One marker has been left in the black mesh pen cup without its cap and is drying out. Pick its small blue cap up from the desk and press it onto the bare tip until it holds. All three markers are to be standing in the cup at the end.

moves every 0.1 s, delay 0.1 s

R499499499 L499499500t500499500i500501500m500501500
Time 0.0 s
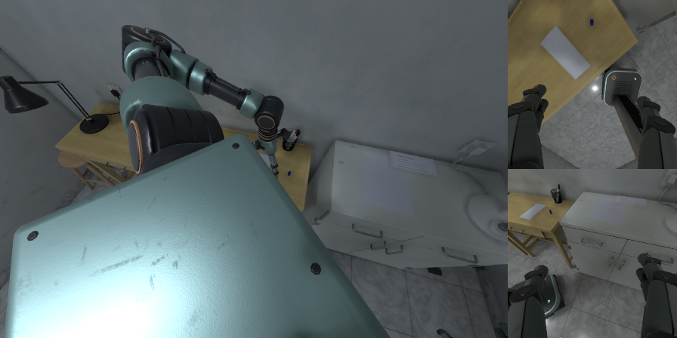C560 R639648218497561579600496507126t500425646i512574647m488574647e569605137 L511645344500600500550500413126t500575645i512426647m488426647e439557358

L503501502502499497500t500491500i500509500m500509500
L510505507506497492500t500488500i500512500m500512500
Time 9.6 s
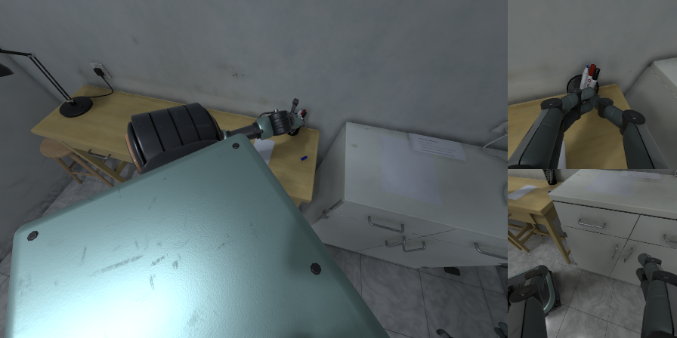C560 R639648218497561579600496507126t500425646i512574647m488574647e569605137 L547645398543558569585500447000t500505645i512495647m488494646e448612328

L503503494496502504500t500500499i500499499m500499499
L506507489492504508500t500514501i500488500m500488501
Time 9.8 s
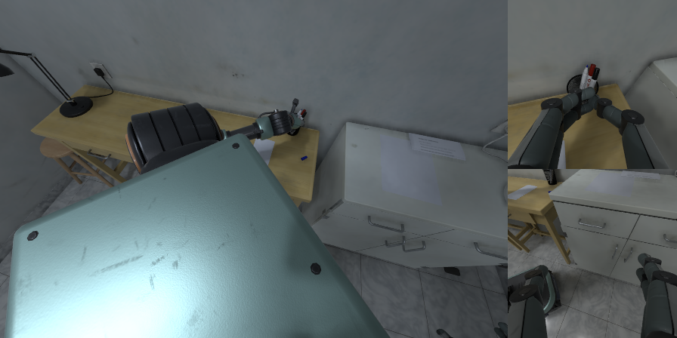C560 R639648218497561579600496507126t500425646i512574647m488574647e569605137 L547645398543559569585500447000t500503644i512495646m488495646e448612328

L509510484489505510500t500522501i500481501m500481501
L510510482488505510500t500521501i500482501
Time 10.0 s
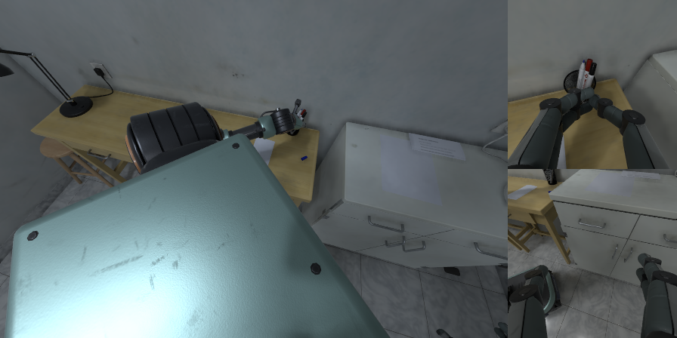C560 R639648218497561579600496507126t500425646i512574647m488574647e569605137 L549647396541565564583502445000t500506644i512493646m488492645e451613328

L510510482488505510500m500489500
L510511483488505511500t500505500m500495500
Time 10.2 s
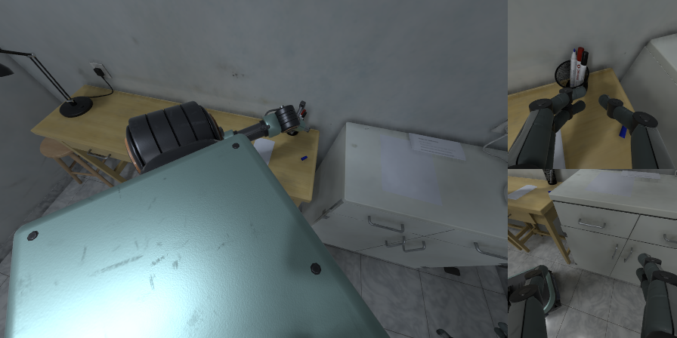C560 R639648218497561579600496507126t500425646i512574647m488574647e569605137 L551649392538574556581503442024t500521645i512480647m488480647e456615328

L510511483488505511500
L510511482487506511500
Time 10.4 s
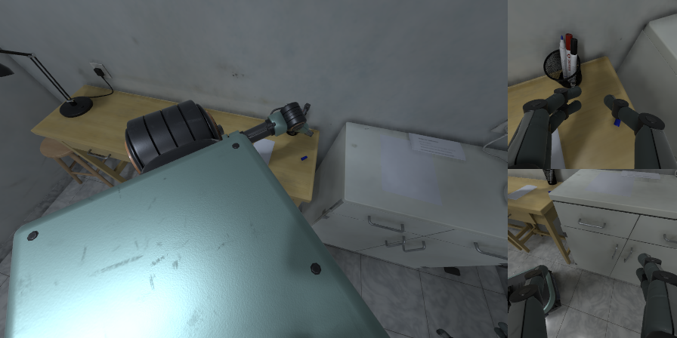C560 R639648218497561579600496507126t500425646i512574647m488574647e569605137 L553652388534581548578504438033t500526645i512476647m488476646e462617327

L510510483488506511500
L510511484488505511500
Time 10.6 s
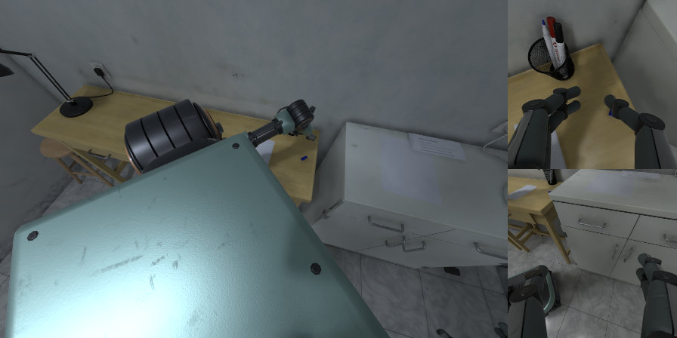C560 R639648218497561579600496507126t500425646i512574647m488574647e569605137 L556655383528588538575504434034t500526645i512475647m488475646e469619326

L510513485487505511500
L509514486487505511500
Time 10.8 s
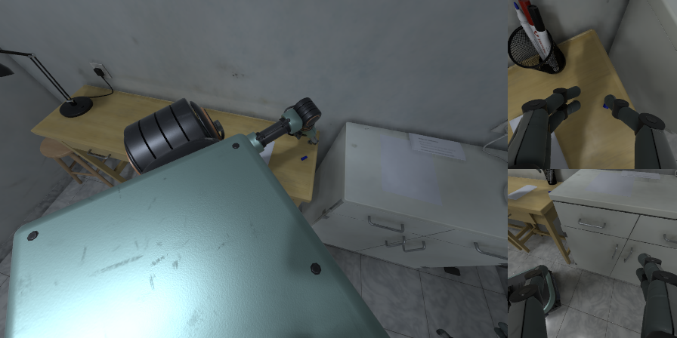C560 R639648218497561579600496507126t500425646i512574647m488574647e569605137 L558658380522593529572504431034t500526645i512475647m488475646e477620325

L507516488488505511500
L506517489488505511500
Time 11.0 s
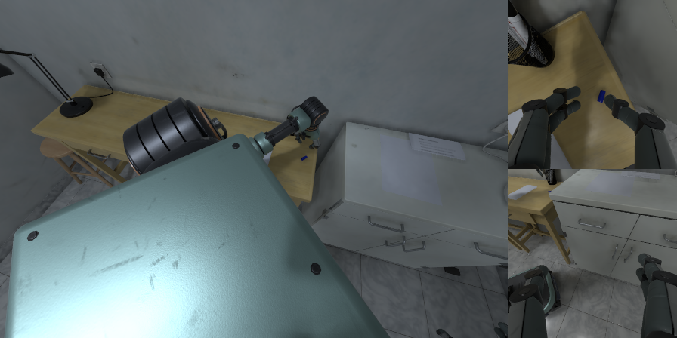C560 R639648218497561579600496507126t500425646i512574647m488574647e569605137 L560661376515597518569503428034t500526645i512475647m488475646e484619325

L505517492489505510500
L504515495491504508500
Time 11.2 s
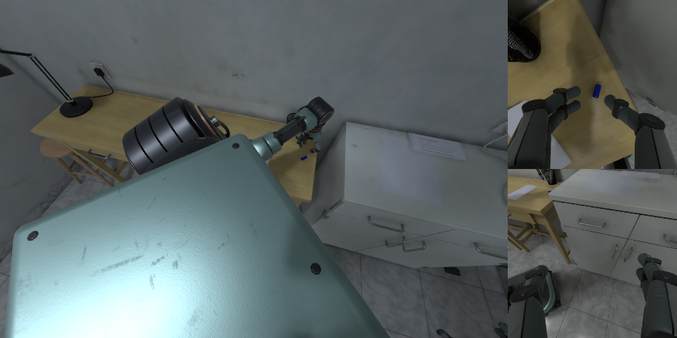C560 R639648218497561579600496507126t500425646i512574647m488574647e569605137 L561665374507599509566502425034t500526645i512475647m488475646e491618325

L501509497495502504500
hold
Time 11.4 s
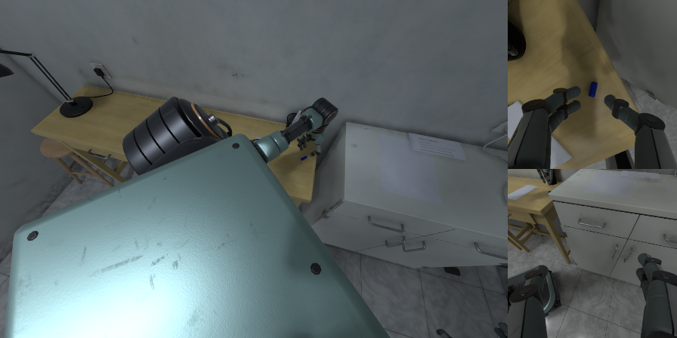C560 R639648218497561579600496507126t500425646i512574647m488574647e569605137 L562669372501600501563500423034t500526645i512475647m488475646e497616325

hold
L499499500500500500500
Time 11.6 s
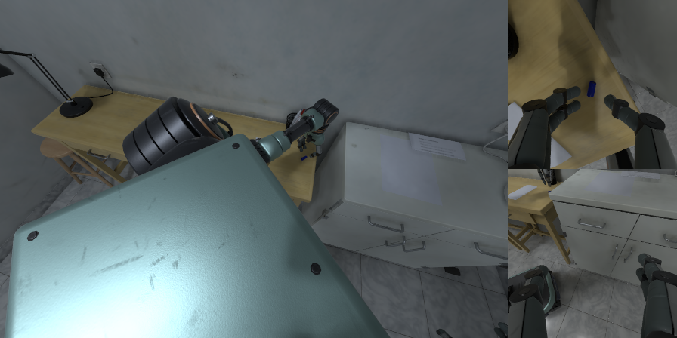C560 R638648218497561579600496507126t500425646i512574647m488574647e569605137 L562670372500600500563500422034t500526645i512475647m488475646e498616325

hold
hold
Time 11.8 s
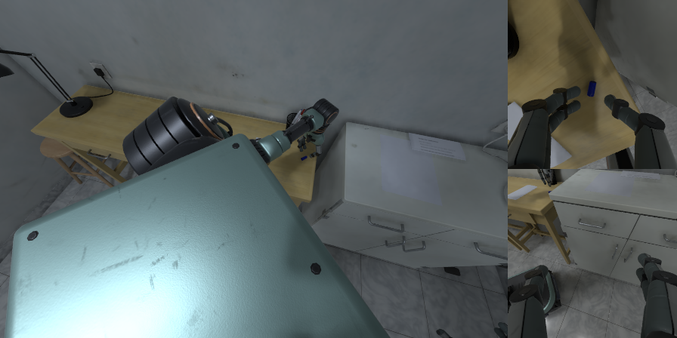C560 R639648218497561579600496507126t500425646i512574647m488574647e569605137 L562670372500600500563500422034t500526645i512475647m488475646e498616325

hold
hold
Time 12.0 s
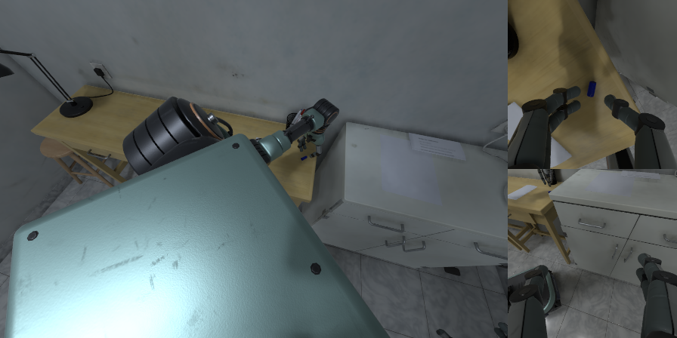C560 R639648218497561579600496507126t500425646i512574647m488574647e569605137 L562670372500600500563500422034t500526645i512475647m488475646e498616325

L499508499500505500500
L499517499500509500500t500496499i500504499m500503499
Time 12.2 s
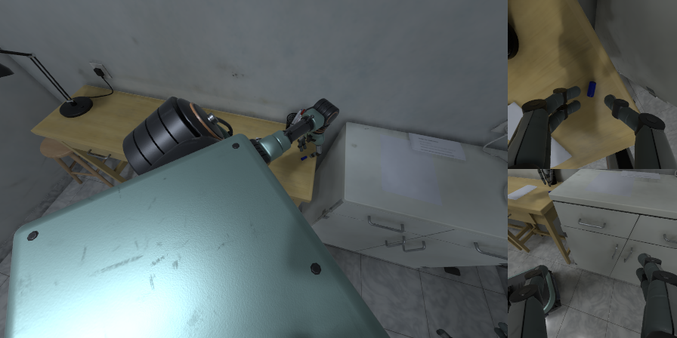C560 R639648218497561579600496507126t500425646i512574647m488574647e569605137 L563670372500600500562500422034t500526645i512475647m488475646e498616325

L499520499500509500500t500498500i500502500m500502500
L498517500501507499500t500495499i500504499m500504499
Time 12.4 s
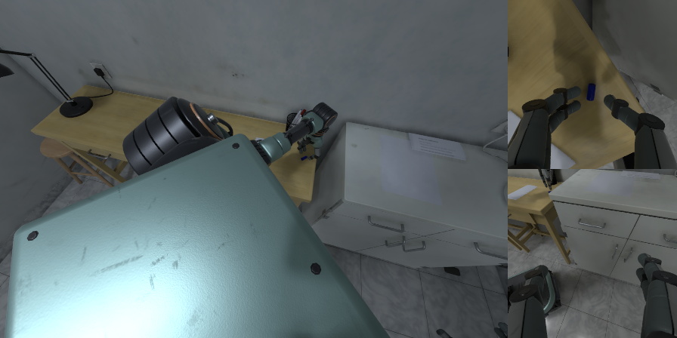C560 R639648218497561579600496507126t500425646i512574647m488574647e569605137 L562675372500600500556500417031t500525645i512477646m488476646e499616325

L498513500501504499500t500501500i500499500m500499500
L499510500500502500500t500501500i500499500m500500501
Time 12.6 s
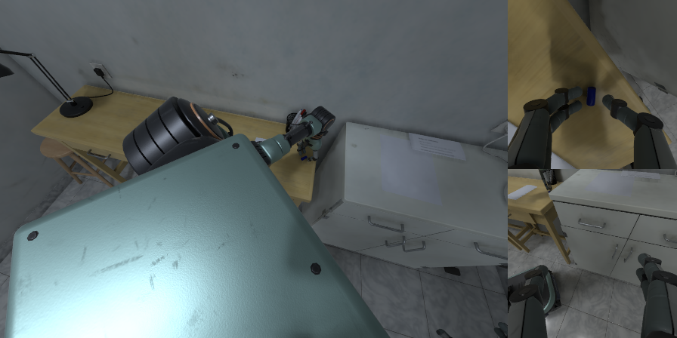C560 R639648218497561579600496507126t500425646i512574647m488574647e569605137 L562679372500600500552500415028t500523645i512478646m488478646e498616324

L499505500m500499501
hold
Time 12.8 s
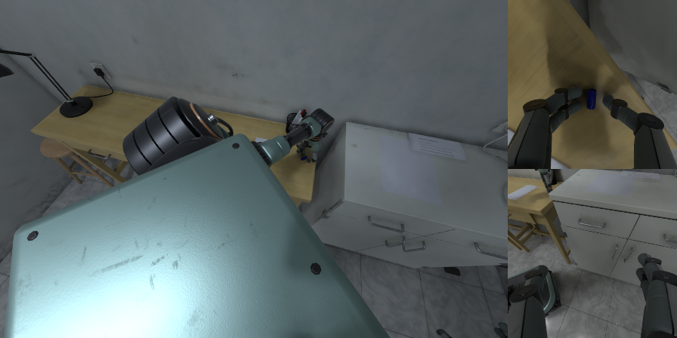C560 R639648218497561579600496507126t500425646i512574647m488574647e569605137 L562681372500600500551500414030t500524645i512477646m488477646e499616324

Lt500500501
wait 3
L499501499t500495500i500503501m500505500
